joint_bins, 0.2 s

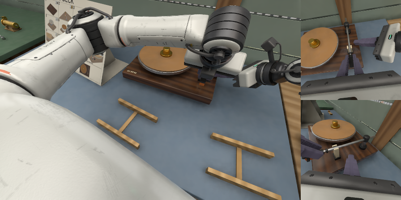R joints 68 15 -63 66 -94 48 -29, 647 83 62, 34 74 -58, 91 -41 0, 0. L joints 85 27 -78 110 -128 100 86, 545 104 111, 59 11 -80, 18 -98 0, 17. Torso joints 277. Base. Head 35 50. Camera 131 44 422, 53 37 -77, 57 -82 0

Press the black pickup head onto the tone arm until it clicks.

125 126 128 125 128 126 124 0 128 128 126 128 124 127 129 1 128 128 128 128 128 128
